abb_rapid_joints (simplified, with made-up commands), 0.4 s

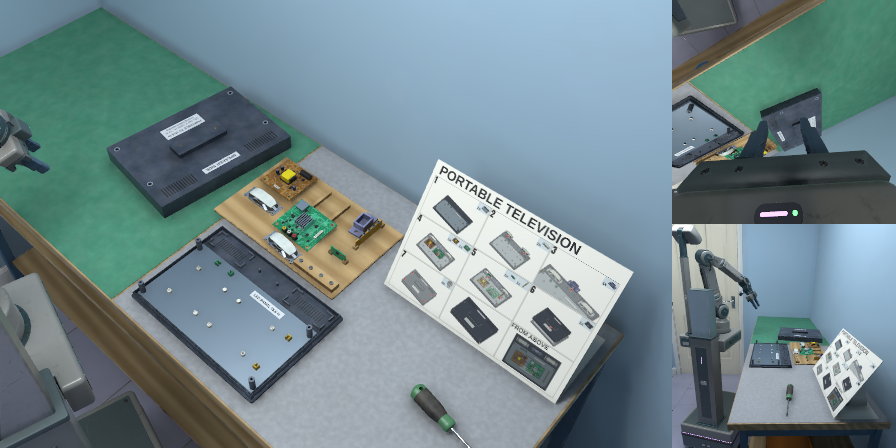R joints 19 -21 -13 143 -34 37 -92, 284 -224 259, 22 -44 -87, 97 -4 26, 46. Torso joints 545. Base. Camera -960 -157 1286, 56 -35 -75, -53 -85 -1
MoveAbsJ [18.7,-21.2,-13.1,143.4,-34.4,36.5,-92.1], v10, fine, tool0;
g_MoveTo 45.9;
Set_torso [544.7];
Set_base [0.0,0.0,0.0];

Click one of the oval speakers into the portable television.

MoveAbsJ [14.6,-4.6,-43.6,134.3,-8.0,28.9,-119.1], v400, fine, tool0;
